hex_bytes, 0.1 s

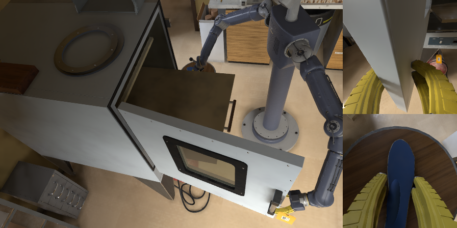R -132 1786 1628, -29 90 33, 75 0 66, 58. L 231 1464 358, -95 33 2, 3 1 100, 52. Camera 2451, -17 82 55, 98 20 0

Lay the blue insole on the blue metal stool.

7FE8077FE8008008003AB800800801800800800445
